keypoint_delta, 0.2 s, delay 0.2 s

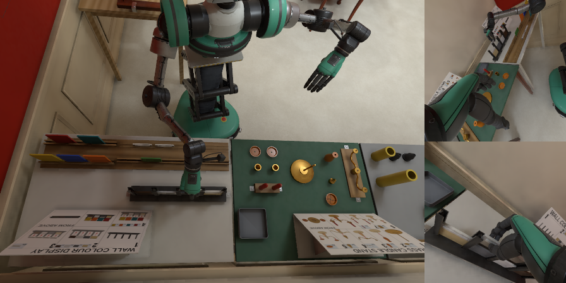R 23 955 143, -2 100 -7, -3 -7 -100, 8, tips 15 34 124, 24 57 125, 7 58 125, -10 43 56, -22 41 51. L 517 775 595, -1 100 0, 63 1 77, 90, tips 15 6 125, 21 -99 125, 4 -99 125, -12 -100 122, -28 -100 105. Base. Camera 1083, 10 93 35, 99 -10 0

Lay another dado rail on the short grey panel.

R500503500500500492500501508t501515495i498492497m499492496r500500500l501500500 L500500500503500503497500497t500500500i500500500m500500500r500500500l500500500 B500500500
